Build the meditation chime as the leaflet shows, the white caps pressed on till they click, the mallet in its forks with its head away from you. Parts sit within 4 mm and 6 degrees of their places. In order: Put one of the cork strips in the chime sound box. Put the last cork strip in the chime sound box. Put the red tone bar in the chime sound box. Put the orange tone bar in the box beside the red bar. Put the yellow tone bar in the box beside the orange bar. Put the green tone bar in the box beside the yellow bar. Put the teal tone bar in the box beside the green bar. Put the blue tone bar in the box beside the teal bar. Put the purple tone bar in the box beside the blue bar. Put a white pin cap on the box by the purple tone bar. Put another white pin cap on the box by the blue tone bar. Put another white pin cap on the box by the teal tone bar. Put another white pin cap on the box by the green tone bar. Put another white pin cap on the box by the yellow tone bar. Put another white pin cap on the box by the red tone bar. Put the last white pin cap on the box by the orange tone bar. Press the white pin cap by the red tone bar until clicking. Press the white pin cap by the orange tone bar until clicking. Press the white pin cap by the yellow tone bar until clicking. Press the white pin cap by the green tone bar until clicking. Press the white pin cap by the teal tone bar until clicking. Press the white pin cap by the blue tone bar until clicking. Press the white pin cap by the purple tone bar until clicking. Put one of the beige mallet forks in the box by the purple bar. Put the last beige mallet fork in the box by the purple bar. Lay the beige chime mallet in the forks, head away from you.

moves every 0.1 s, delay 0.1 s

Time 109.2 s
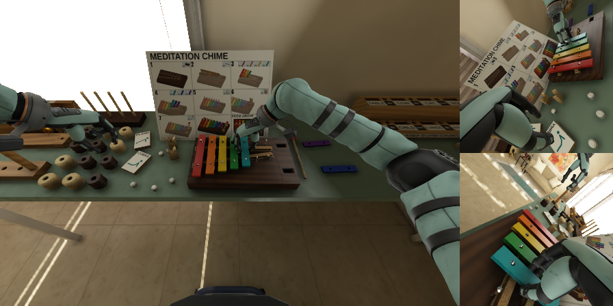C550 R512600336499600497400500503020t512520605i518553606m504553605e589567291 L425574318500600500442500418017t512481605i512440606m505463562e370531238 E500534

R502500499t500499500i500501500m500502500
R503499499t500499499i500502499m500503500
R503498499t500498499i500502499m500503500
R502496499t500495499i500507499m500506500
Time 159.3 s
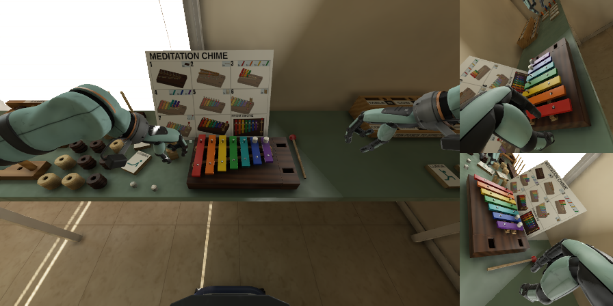C550 R576574317500600500443500582013t513521605i513557606m505537562e630532237 L459588316500600501416501445017t513481605i513441606m505463562e377552264 E500534

L456513479499504500500
L465524483499504501500
L476534489499503501500
L488533494
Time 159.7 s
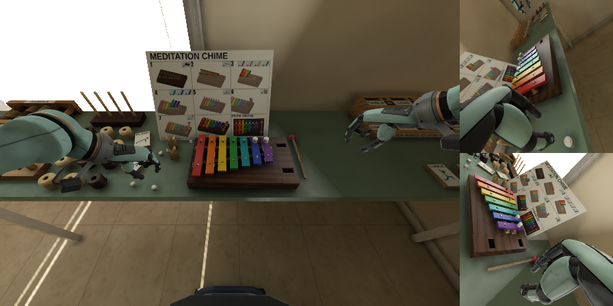C550 R576574317500600500443500582013t513521605i513557606m505537562e631532238 L443599310500600500413500450017t513481605i513441606m505463562e370549249 E500534

L496527498
L499514499
hold
hold
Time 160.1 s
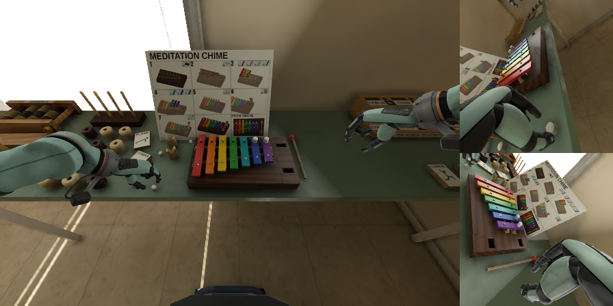C550 R576574317500600500443500582013t513521605i513557606m505537562e631532237 L442607309500600500413500450017t513481605i513441606m505463562e369552248 E500534

hold
L500499499
hold
L500503500
L501511500
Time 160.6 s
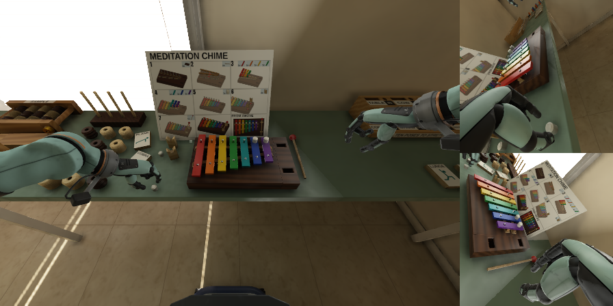C550 R576574317500600500443500582013t513521605i513557606m505537562e630532237 L442607309500600500413500450017t513481605i513441606m505463562e370553248 E500534

L501514500
L500511499500501499500
L500506499
L500502499
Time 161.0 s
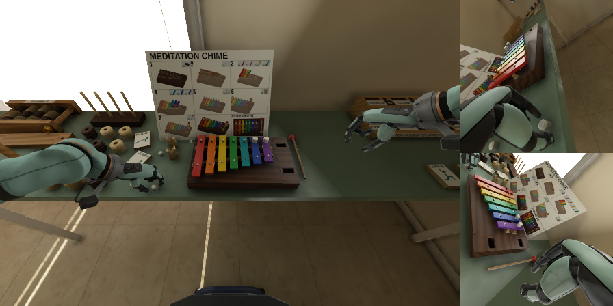C550 R576574317500600500443500582013t513521605i513557606m505537562e631532237 L442613309501600500413500451017t513481605i513441606m505463562e370556249 E500534

hold
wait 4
L501499499
hold
hold
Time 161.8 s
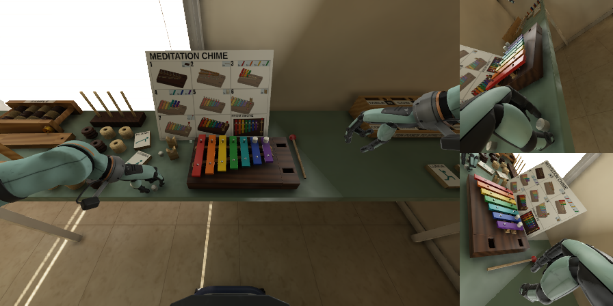C550 R576574317500600500443500582013t513521605i513557606m505537562e630532237 L443613309501600500413500451017t513481605i513441606m505463562e370557249 E500534

L500498499
hold
Lt500494500i500507500
hold
Li500507500
Lt500495500i501508500
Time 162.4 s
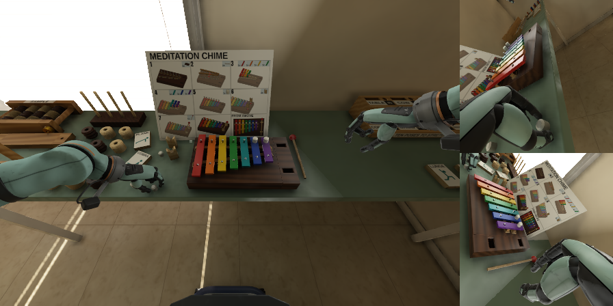C550 R576574317500600500443500582013t513521605i513557606m505537562e630532237 L443613309501600500413500451009t513477605i513446606m505463562e370556249 E500534

Lt500495500i501507500
Li501508499
Lt500497499i501506498
Lt500492497i501509496m501500498
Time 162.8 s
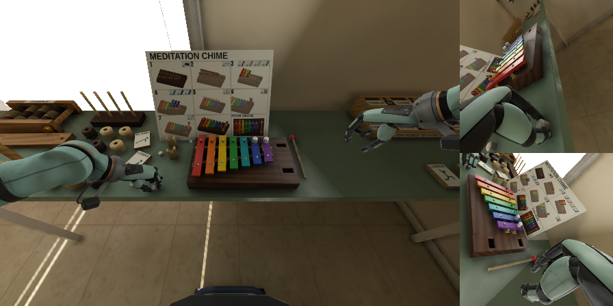C550 R576574317500600500443500582013t513521605i513557606m505537562e630532237 L443613309501600500413501451005t513475605i513451607m505463562e370556249 E500534

Lt501488496i502511495m501500497
hold
Lm500500497
Lm500500497
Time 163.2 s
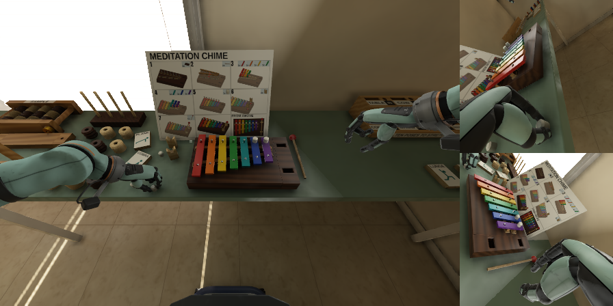C550 R576574317500600500443500582013t513521605i513557606m505537562e630532237 L443613309501600500413500451004t513474604i514452605m506463559e370556249 E500534

hold
hold
L500484499i501511497m500500497
L501468500
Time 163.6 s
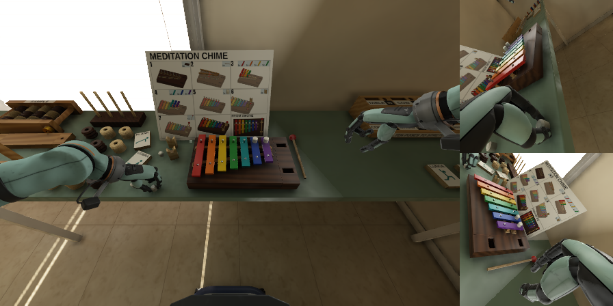C550 R576574317500600500443500582013t513521605i513557606m505537562e631532237 L443612309501600500413500451004t513474604i514452605m506463557e370555249 E500534

L505458502500499500500
L511455504500498500500m500499498
L522461510500497500500
L533471516500497500500
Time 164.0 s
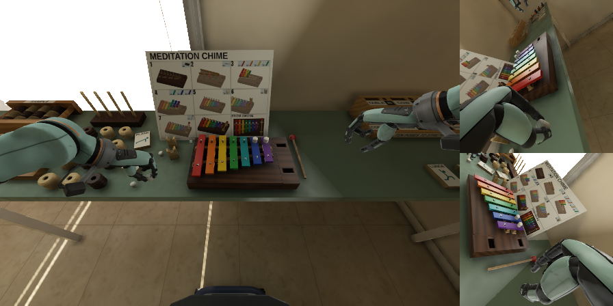C550 R576574317500600500443500582013t513521605i513557606m505537562e631532238 L447595311500600500414500449004t513474604i513452606m506462554e372550254 E500534

L540482521500497500500
L543490522500497500500
L545492522501497500500
L545493521501497500500
